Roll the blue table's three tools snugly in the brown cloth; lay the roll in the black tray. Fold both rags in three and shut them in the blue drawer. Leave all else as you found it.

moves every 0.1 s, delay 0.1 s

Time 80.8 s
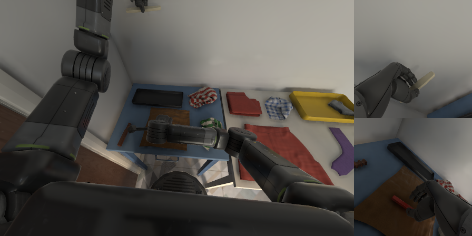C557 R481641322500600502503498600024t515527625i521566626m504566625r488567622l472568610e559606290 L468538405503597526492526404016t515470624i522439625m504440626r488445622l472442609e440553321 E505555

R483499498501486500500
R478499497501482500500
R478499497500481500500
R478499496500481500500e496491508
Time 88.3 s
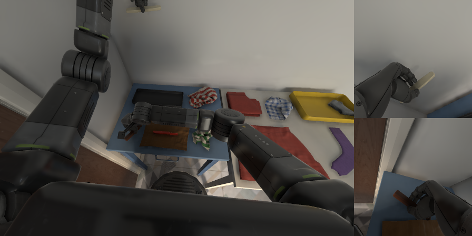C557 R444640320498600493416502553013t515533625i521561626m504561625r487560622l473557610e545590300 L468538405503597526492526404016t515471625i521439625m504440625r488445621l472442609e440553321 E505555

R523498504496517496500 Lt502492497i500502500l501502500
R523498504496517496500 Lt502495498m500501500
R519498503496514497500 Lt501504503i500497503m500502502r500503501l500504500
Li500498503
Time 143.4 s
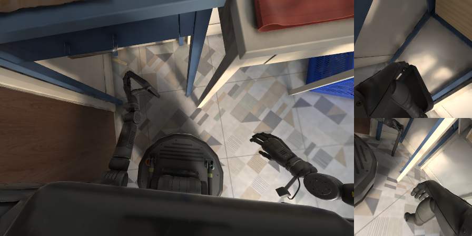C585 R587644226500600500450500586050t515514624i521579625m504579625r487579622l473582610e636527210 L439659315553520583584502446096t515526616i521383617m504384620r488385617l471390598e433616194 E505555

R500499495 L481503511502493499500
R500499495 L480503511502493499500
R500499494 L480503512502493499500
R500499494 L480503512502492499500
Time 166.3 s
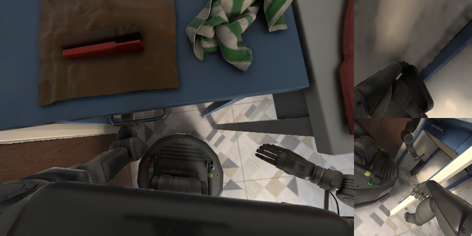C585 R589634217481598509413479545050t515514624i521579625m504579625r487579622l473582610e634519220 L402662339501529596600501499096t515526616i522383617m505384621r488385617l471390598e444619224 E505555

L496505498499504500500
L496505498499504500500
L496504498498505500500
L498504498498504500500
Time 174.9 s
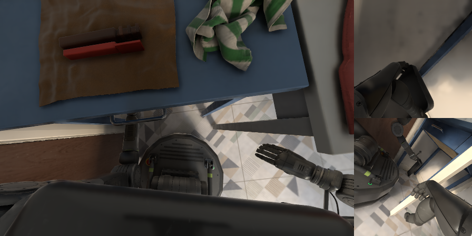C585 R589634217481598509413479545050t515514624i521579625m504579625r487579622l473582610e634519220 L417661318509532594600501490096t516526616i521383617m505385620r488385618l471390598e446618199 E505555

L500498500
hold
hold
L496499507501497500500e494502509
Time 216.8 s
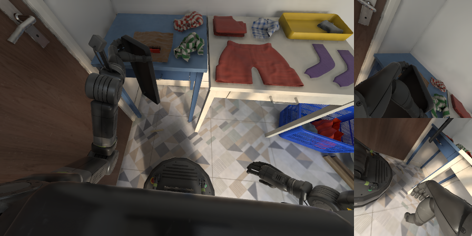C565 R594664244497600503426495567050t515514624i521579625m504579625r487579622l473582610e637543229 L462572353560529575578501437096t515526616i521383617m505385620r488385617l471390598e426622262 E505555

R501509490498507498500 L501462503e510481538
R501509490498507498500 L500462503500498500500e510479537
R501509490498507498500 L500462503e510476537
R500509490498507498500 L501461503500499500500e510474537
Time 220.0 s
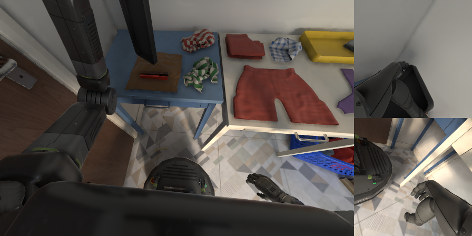C565 R596677231504600492450509586050t515514624i521579625m504579625r487579622l473582610e637555212 L465524376561529574577501436096t515526616i521383617m505385620r488385617l471390598e434584304 E505555

L499498498 B538513500
B527510500
B515506500
hold
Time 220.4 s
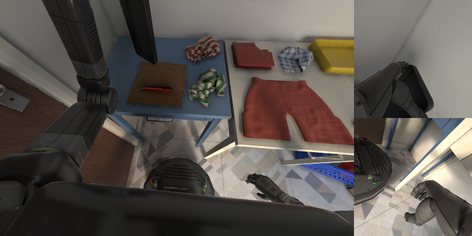C566 R596677230504600492450509586050t515514624i521579625m504579625r487579622l473582610e637555211 L465524375561529574577501436096t515526616i521383617m505385620r488385617l471390598e434584303 E505555

hold
hold
hold
hold
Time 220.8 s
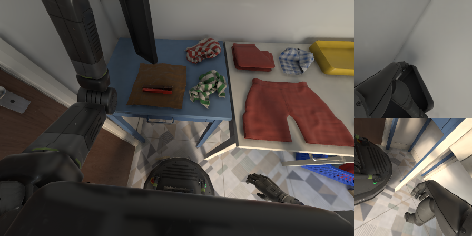C565 R596677231504600493450508586050t515514624i521579625m504579625r487579622l473582610e637555212 L465524376561529574577502436096t515526616i521383617m505385620r488385617l471390598e434584305 E505555

hold
hold
hold
L501500503498505503500
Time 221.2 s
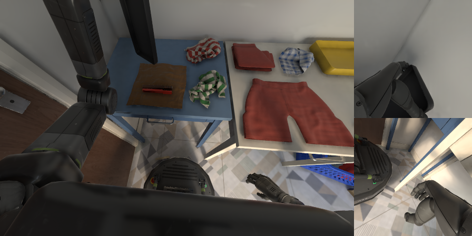C565 R596677231504600493450509586050t515514624i521579625m504579625r487579622l473582610e637555212 L465524376561529574577502436096t515526616i521383617m505385620r488385617l471390598e434585305 E505555

L504502509497511506500
L505504512495514507500
L505504512495514507500
L504503511496514507500
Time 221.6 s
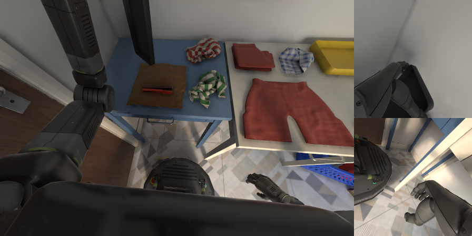C565 R596677231504600493450509586050t515514624i521579625m504579625r487579622l473582610e637555212 L468526379568537563567503426096t515526616i521383617m505385620r488385617l471390598e432583305 E505555

L505503512496515508500
L505503512495515508500
L506502512495514508500
L505503511495514507500
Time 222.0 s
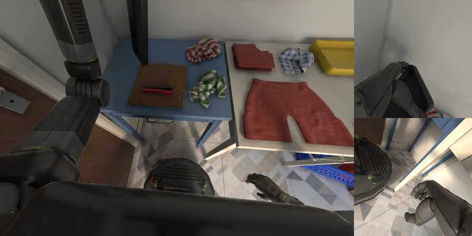C565 R596677231504600493450509586050t515514624i521579625m504579625r487579622l473582610e637555212 L470528384575548546550504414096t516526616i521383617m505385620r488385617l471390598e430578307 E505555

L506504511496514507500
L505503512496514507500
L506503512496514508500
L506503512495514508500
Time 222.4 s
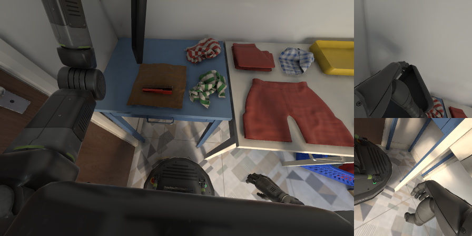C565 R596677231504600493450509586050t515514624i521579625m504579625r487579622l473582610e637555212 L473531388576558528532503405096t516526616i521383617m505385620r488385618l471390598e430571309 E505555

L506505511495513508500
L506512510497511510500
L506521508499509512500
L506526506499507513500t495482506
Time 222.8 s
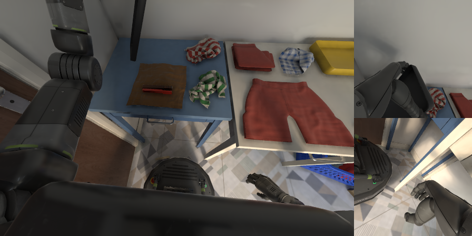C565 R596677231504600493450509586050t515514624i521579625m504579625r487579622l473582610e637555212 L476535392572568512515501401096t516526616i521383617m505385620r488385618l471390598e431562312 E505555

L507527506499507514500
L507526506500507514500
L507527506500508514500
L507527506500507513500
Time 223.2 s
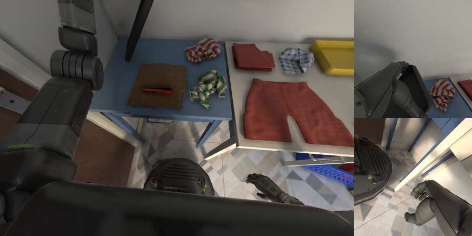C565 R596677231504600493450509586050t515514624i521579625m504579625r487579622l473582610e637555212 L479547395559581504505502400096t516526616i521383617m505385620r488385618l471390598e433561312 E505555

L506527507499507513500
L507526507499507514500
L507526506500507514500
L509524503501505513500
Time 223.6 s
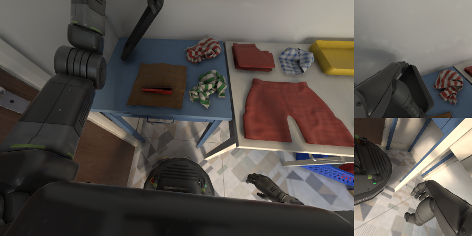C565 R596677231504600493450509586050t515514624i521579625m504579625r487579622l473582610e637555212 L481558397544590498494500400096t516526616i521383617m505385620r488385618l471390598e436560312 E505555

L511522500501502511500
L513520499501500511500
L513520499501499511500
L511521499501500511500
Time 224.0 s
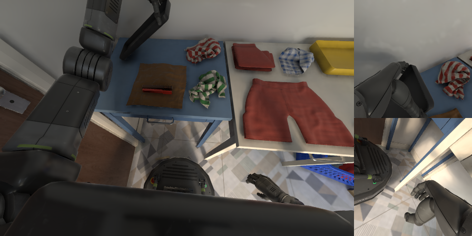C565 R596677231504600493450509586050t515514624i521579625m504579625r487579622l473582610e637555212 L485568398530595498492500400096t516526616i521383617m505385620r488385618l471390598e440561313 E505555

L510522499501500511500
L509522499501500511500
L509522499501500511500
L509523499501500511500
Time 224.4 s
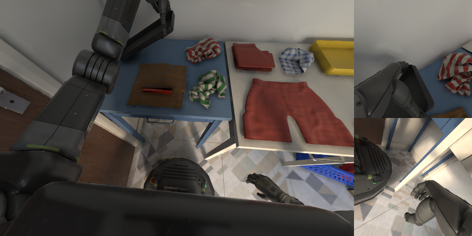C565 R596677231504600493450509586050t515514624i521579625m504579625r487579622l473582610e637555212 L489577398516599499492500400096t516526616i521383617m505385620r488385618l471390598e444563312 E505555

L507524499501500511500
L507524499501500511500
L506524500501500511500t493482506i501522507r501511504
L505524500501500511500
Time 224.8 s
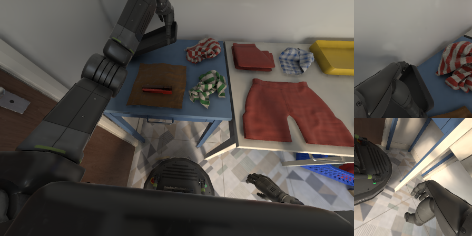C565 R596677231504600493450509586050t515514624i521579625m504579625r487579622l473582610e637555212 L492587398502600500492500400096t516526616i521383617m505385620r488385618l471390598e448566312 E505555

L504525500501500510500
L503525499501500510500r500508503
L502526500501500511500
L501524500501500511500
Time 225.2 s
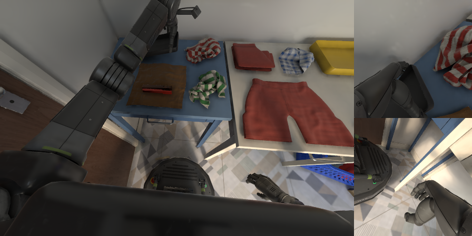C565 R596677231504600493450509586050t515514624i521579625m504579625r487579622l473582610e637555212 L493598399488599501492500400096t515526616i521383617m505384620r489385618l471390598e452568311 E505555

L500523500501500510500
L499523500501500509500e508502498
L499521500501500508500e507500499
L498513500501500506500e505499500
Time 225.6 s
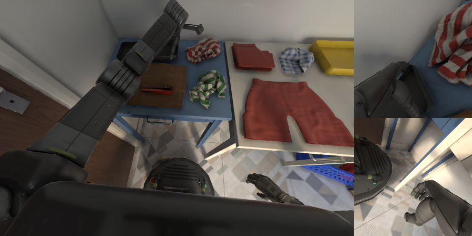C565 R596677231504600493450509586050t515514624i521579625m504579625r487579622l473582610e636555212 L493608399475597502492500400096t515526616i522383617m505384620r489385618l471390598e456570310 E505555

Le503499499
hold
hold
Lt495482506
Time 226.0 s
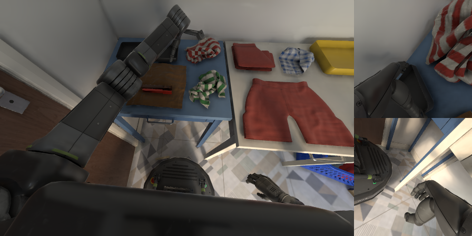C565 R596677231504600493450509586050t515514624i521579625m504579625r487579622l473582610e637555212 L493610399472596503492500400096t515526616i522383617m505384620r489385618l471390598e457570310 E505555

hold
L499498498
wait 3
L499499499
L500500499
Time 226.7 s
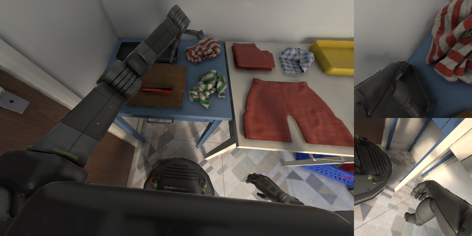C565 R596677231504600493450509586050t515514624i521579625m504579625r487579622l473582610e637555212 L493610399472596503492500400096t515526616i522383617m505384620r489385618l471390598e457570310 E505555

L500501499
L500501499t496483506m499513503
L499501499500500501500
L499502499e501495501
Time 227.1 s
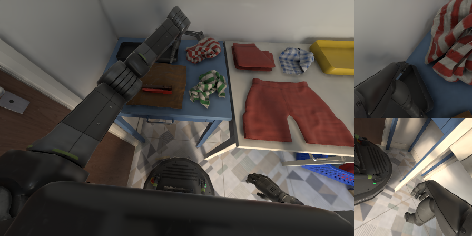C565 R596677231504600493450509586050t515514624i521579625m504579625r487579622l473582610e637555212 L493611399472596502492500400096t515526616i522383617m505384621r489385618l471390598e457570310 E505555

L500502499e501494501
L499501500e501495501
L499502499
hold
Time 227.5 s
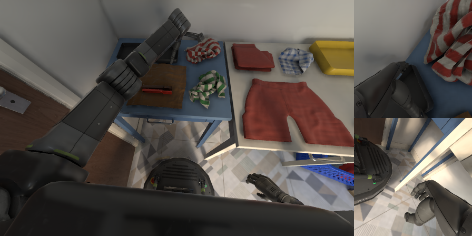C565 R596677231504600493450509586050t515514624i521579625m504579625r487579622l473582610e637556212 L493612399472596503492500400096t515526616i522383617m505384621r488385618l471390598e457569310 E505555

L499499500
L499499499
L499499499
hold
hold
